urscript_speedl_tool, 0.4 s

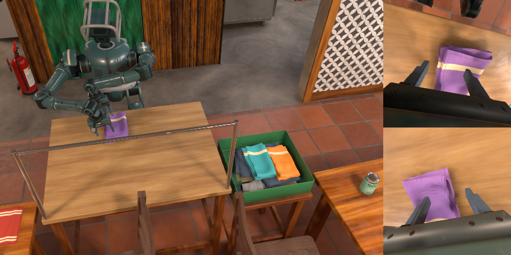R -455 1390 1409, 17 97 17, -96 20 -21, 78. L -481 1389 1539, 24 97 -9, 96 -22 20, 78. Base. Camera 2242, 1 69 72, 100 -1 0

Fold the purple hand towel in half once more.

speedl(in_tool([0.006, 0.002, 0.049, 0.02, -0.01, 0.00]), a=5) # right
rq_move(74) # right
speedl(in_tool([0.006, -0.003, 0.049, 0.00, 0.00, 0.00]), a=5) # left
rq_move(75) # left
set_base([0.000, 0.000, 0.000])
